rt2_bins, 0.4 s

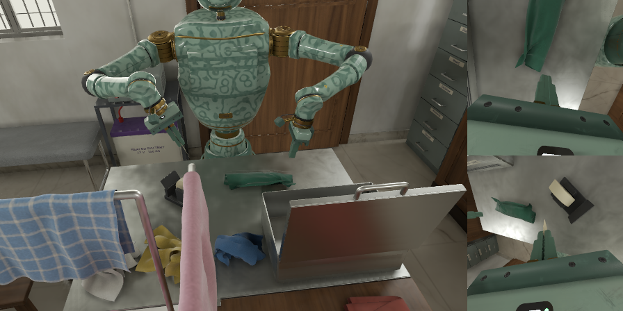R 508 -146 194, 7 42 -90, 34 -86 -38, 2. L 471 234 99, 1 -18 -98, -100 -2 0, 0. Base. Camera 1381 25 769, -81 0 -59, 3 100 -3

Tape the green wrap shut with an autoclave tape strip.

0 126 150 125 110 121 177 255 128 128 127 128 128 128 254 128 128 128
